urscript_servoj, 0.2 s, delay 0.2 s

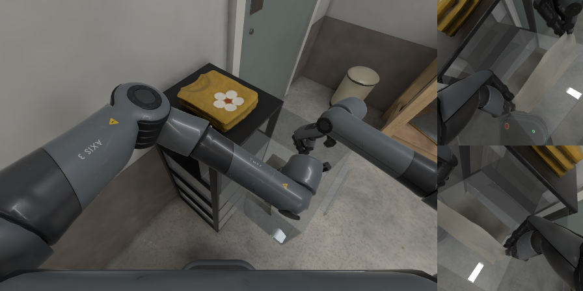R joints 20 61 -35 103 66 -67 -16, 516 -308 797, -21 -25 -95, 62 71 -33, 0, tips 13 43 123, 24 48 124, 6 52 126, -13 48 121. L joints 83 4 -101 96 66 -81 148, 360 -176 793, -28 -16 -94, -79 -52 33, 0, tips 14 -40 124, 24 -48 124, 6 -49 126, -13 -48 121. Torso joints 659. Base. Head 0 55. Camera 123 0 1403, 57 0 -82, 0 -100 0
servoj([0.3537, 1.0684, -0.6145, 1.8019, 1.1534, -1.1623, -0.2860]) # right
rq_move(255) # right
set_thumb([0.013, 0.043, 0.123]) # right
set_index([0.024, 0.048, 0.124]) # right
set_middle([0.006, 0.052, 0.126]) # right
set_ring([-0.013, 0.048, 0.121]) # right
servoj([1.4416, 0.0616, -1.7682, 1.6758, 1.1476, -1.4121, 2.5900]) # left
rq_move(255) # left
set_thumb([0.014, -0.040, 0.124]) # left
set_index([0.024, -0.048, 0.124]) # left
set_middle([0.006, -0.049, 0.126]) # left
set_ring([-0.013, -0.048, 0.121]) # left
set_torso([0.659])
set_base([0.000, 0.000, 0.0000])
set_head([0.0014, 0.9588])

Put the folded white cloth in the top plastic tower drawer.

servoj([0.4393, 0.9780, -0.6867, 1.7184, 1.0967, -1.2027, -0.2542]) # right
rq_move(254) # right
set_thumb([0.022, 0.076, 0.106]) # right
set_index([0.022, 0.028, 0.114]) # right
set_middle([0.006, 0.038, 0.118]) # right
servoj([1.4097, 0.1378, -1.7821, 1.6893, 1.1401, -1.3560, 2.5321]) # left
set_thumb([0.021, -0.073, 0.107]) # left
set_index([0.022, -0.031, 0.116]) # left
set_middle([0.006, -0.037, 0.119]) # left
set_base([0.000, 0.000, -0.0001])
set_head([0.0034, 0.9595])
